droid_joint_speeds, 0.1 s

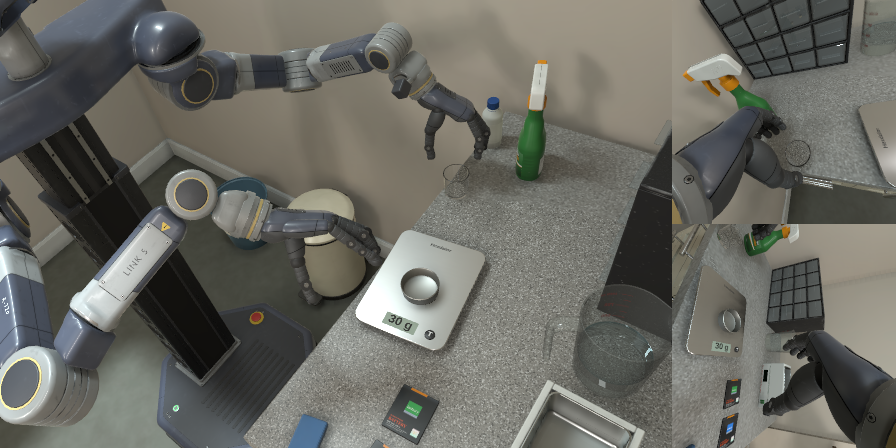R joints 14 82 -73 98 39 -72 6, 551 56 1116, 61 -17 -77, 42 89 14, 90, tips 15 -5 125, 21 99 126, 3 99 125, -12 99 122, -27 96 107. L joints 80 62 -64 94 53 -76 35, 509 451 1012, 13 -22 -97, -87 -50 0, 73, tips 15 -3 124, 21 -91 125, 4 -91 125, -12 -92 122, -27 -92 108. Torso joints 601. Camera 919 -249 1767, -50 44 -75, 78 60 -17

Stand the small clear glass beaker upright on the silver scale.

[0.00, 0.00, 0.00, 0.00, 0.00, 0.00, 0.00, 0.07, 0.000, 0.000, 0.000, 0.000, 0.000, 0.000, 0.000, 0.000, 0.000, 0.000, 0.000, 0.000, 0.000, 0.000, 0.000, 0.00, -0.25, -0.14, -0.02, -0.23, 0.18, -0.03, 0.24, 0.000, 0.000, 0.000, 0.000, 0.000, 0.000, 0.000, 0.000, 0.000, 0.000, 0.000, 0.000, 0.000, 0.000, 0.000, 0.001]
